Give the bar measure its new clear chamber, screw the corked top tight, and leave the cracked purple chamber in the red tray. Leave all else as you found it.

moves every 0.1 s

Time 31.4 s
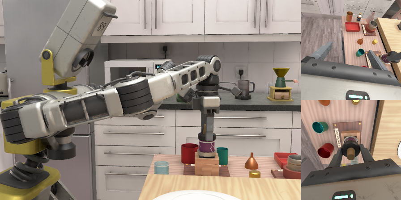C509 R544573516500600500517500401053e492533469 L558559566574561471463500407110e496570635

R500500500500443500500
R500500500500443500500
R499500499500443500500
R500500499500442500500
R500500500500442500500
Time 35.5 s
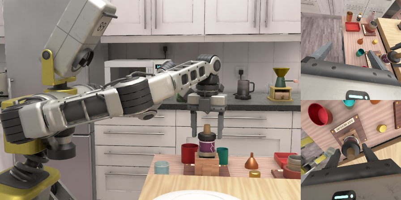C509 R544572516500600500589500454067e492533469 L558559566574561471463500407110e496570635

R500500500500557500500e501502501
R500500500500557500500
R500500500500558500500
R500500500500558500500
R500500500500557500500
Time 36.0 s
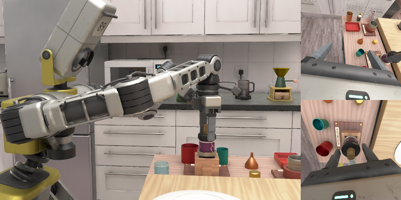C509 R544572516500600500504500400067e492533469 L558559566574561471463500407110e496570635

R500500499500557500500
R500500500500557500500
R500500500500557500500
R500500500500557500500
R500500500500557500500
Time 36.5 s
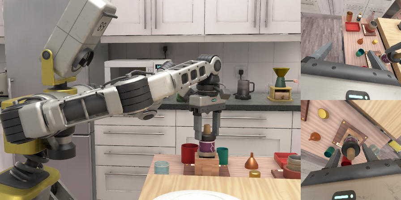C509 R544572516500600500416500446067e492532469 L558559566574561471463500407110e496570635

R500500500500557500500
R500500500499558500500
R500500500500558500500
R500500500500553500500
R500500499500534500500
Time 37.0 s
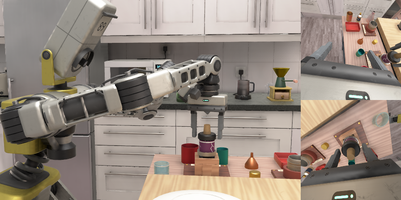C509 R544572516500600500410500544067e491531469 L558559566574561471463500407110e496570635

hold
R500500500500502500500
R500500500500500500460
R500500500500500500460
R500500500500499500460
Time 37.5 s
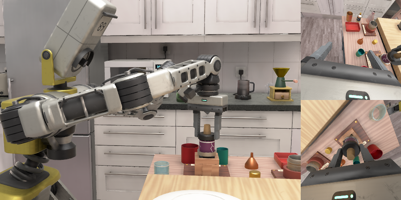C509 R544572516500600500416500554053e491531469 L558559566574561471463500407110e496570635

R500500500500499500490
R500500500500500500490
R500500500500500500490
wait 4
R500500500500477500500
R500500500500454500500
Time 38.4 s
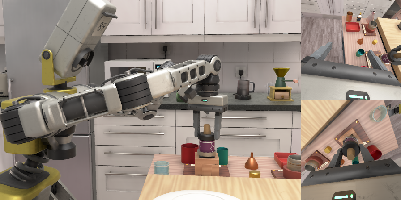C509 R544572516500600500414500551053e491531469 L558559566574561471463500407110e496570635

R500500500500444500500
R500500500500443500500
R500500500500442500500
R500500500500442500500
R500500500500443500500
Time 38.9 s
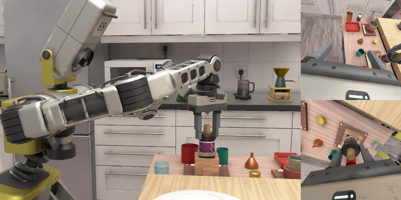C509 R544572516500600500417500444053e492532469 L558559566574561471463500407110e496570635

R500500500500443500500
R500500500500443500500
R500500500500443500500
R500500500500443500500
R500500500499443500500
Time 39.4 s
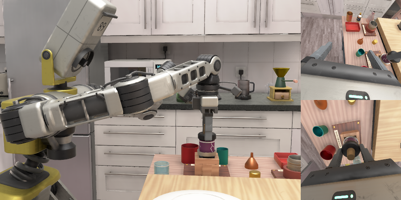C509 R545572516500600500506500400053e492533469 L558559566574561471463500407110e496570635

R500500500499442500500
R500500500500442500500
R500500500500443500500
R500500500500443500500
R500500500499443500500
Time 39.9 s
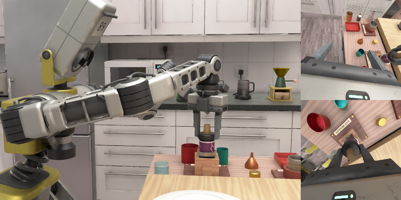C509 R544572516500600500584500446053e492534469 L558559566574561471463500407110e496570635

R500500500499443500500
R500500500500443500500
R500500500500442500500
R500500499500442500500
R500500500500443501500
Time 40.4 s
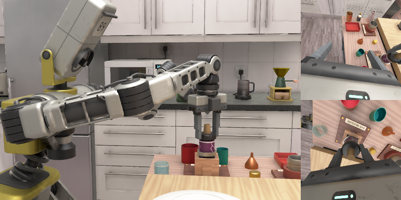C509 R544572516500600500583500555053e492534469 L558559566574561471463500407110e496570635

R500499500500443501500
R500499500500443500500
R500500500500443500500
R500500500500443500500
R500500500500443500500
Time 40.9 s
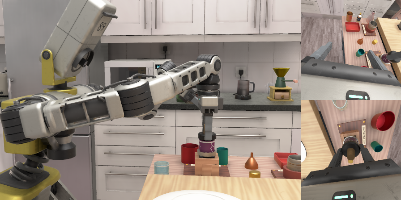C509 R544572516500600500494500600053e492535469 L558559566574561471463500407110e496570635

R500499500500446500500
R500497500500466500500
R500496500500487500500
R500497500
hold
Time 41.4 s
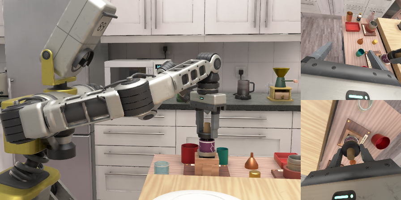C509 R544571516500600500446500584053e492534470 L558559566574561471463500407110e496570635

R500499500
hold
hold
hold
R500497499 L498500494500501501461
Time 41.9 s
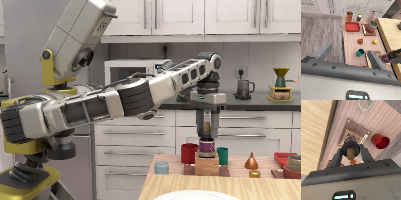C509 R544571516500600500446500584053e492534470 L558559566574561471463500407110e496570635

R499493497 L495501487501502501500
R496490490 L492503477502503503500
R492489482 L488504468502504504500
R488490469e492491465 L484505457503505505500
R484492459e488490455 L481506450504506506500
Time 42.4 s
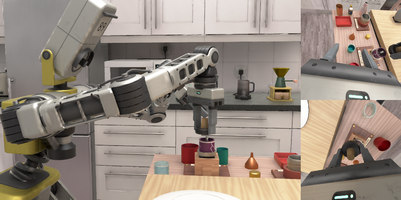C509 R541566506500600500446500584053e490532461 L552561550567567468456501410071e506571624

R480495450e482491448 L480506446504507506500e527487461
R479498447e479495448 L480506446503507506500e523477466
R478499447 L483508450503507506500e519481466
R479500448 L487511454502506506500e515485469
R481499453 L493516462502505504500e510492475
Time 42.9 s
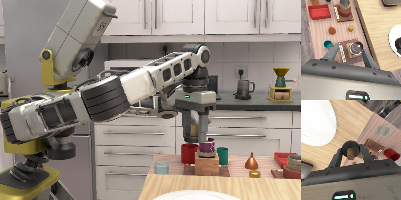C509 R530565478500600500446500584053e479530434 L543566523556575465446500416071e518563605

R484499460 L499518470501504503500
R488499471 L505520480
R493500481 L508519488
R497500491 L508515494
L505510496
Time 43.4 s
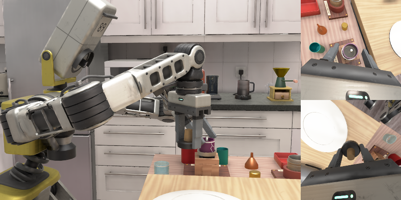C509 R525565467500600500446500584053e472532424 L546575515553577464444500417071e519566599

hold
hold
L500500500
L500500500500500500473
hold
hold
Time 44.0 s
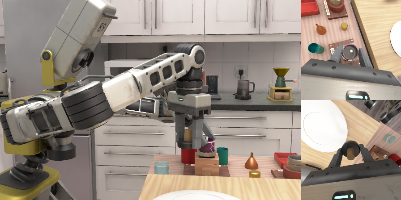C509 R525565467500600500446500584053e472532424 L546576514553577464444500417046e519567598

hold
hold
L500500500500500500497
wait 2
L500492500500500500495
L500482500
L502469501500499500500
L505462502500498500500
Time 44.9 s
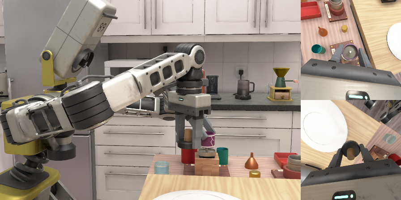C509 R525565467500600500446500584053e472532424 L547569515553577464444500417046e520563597

L515468506500496500500
L527481509500494500500
L540497513500493500500
L548508516500494500500
L553515518500494500500
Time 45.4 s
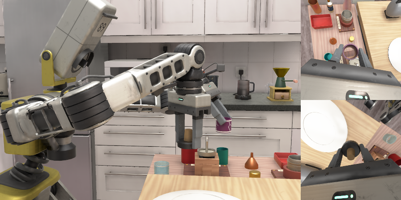C509 R525565467500600500446500584053e472532424 L563561520556577470453500412046e521558597

L553516518500493500500
L553516518500493499500
L553516518500493499500
L554517518500493499500
L553516518500493499500
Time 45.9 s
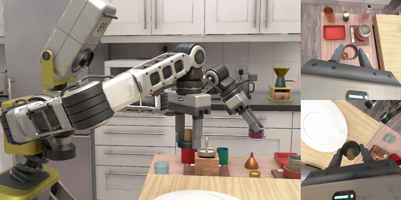C509 R525565467500600500446500584053e472532424 L591570530559577477464500407046e521559595

L553515517500493499500
L552515517500493499500
L548517515500494499500
L541518513500495499500
L527516509500496499500
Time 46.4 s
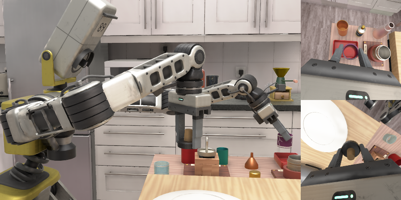C509 R525565467500600500446500584053e472532424 L617579539561577484475500403046e522555582

L514512504
L506507501500499499500
hold
hold
hold
hold
